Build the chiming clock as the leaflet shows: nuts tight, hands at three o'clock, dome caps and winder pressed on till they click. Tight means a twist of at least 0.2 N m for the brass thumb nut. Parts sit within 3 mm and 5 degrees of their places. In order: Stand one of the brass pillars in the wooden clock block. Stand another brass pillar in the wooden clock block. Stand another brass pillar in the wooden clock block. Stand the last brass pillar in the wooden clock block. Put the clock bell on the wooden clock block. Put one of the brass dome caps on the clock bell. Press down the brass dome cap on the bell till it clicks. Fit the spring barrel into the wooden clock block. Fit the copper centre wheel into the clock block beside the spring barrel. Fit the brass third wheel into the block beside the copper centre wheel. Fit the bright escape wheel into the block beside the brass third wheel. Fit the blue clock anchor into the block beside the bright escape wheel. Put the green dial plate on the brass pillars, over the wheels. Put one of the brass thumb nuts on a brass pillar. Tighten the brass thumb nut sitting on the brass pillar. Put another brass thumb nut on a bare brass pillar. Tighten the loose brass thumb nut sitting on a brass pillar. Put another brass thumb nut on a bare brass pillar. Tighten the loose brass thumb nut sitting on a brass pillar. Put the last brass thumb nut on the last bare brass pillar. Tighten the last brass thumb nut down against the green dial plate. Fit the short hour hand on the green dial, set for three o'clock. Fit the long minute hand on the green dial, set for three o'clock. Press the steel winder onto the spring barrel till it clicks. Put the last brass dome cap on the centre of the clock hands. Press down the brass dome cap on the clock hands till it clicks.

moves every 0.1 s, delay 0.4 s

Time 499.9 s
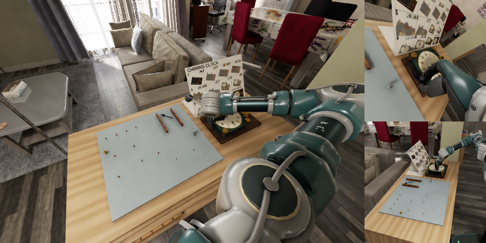C548 R538630366499600500558501581006t515535624i523557626m507555626r490541558l478540553e594557309 E451547

R519498516500519499500
R519498516500520499500
R519499516501520500500
R519499516501520500500
R519499516500519499500
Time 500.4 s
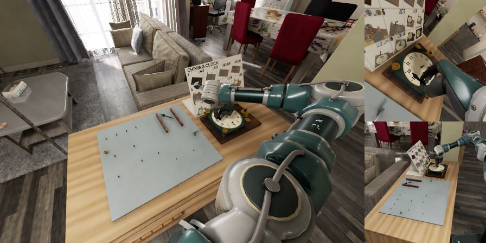C548 R548628374499600500583501556006t515535624i523557626m507555626r490541558l478540553e591558312 E451547

R518499515500519499500
R516501513500517500500
R512507509501512500500
R507512504501507499500
R503510501
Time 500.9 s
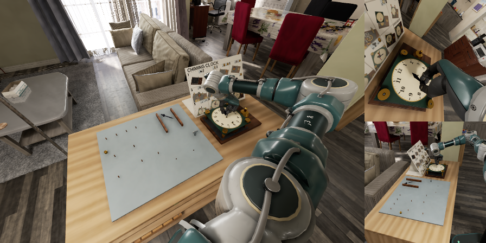C548 R558628383500600500597500524006t515535624i523557626m507555626r490541558l478540553e587558317 E451547

hold
Rt501507499i500496499m499496498r500501499l500501500
hold
hold
Rt500506498m500497498
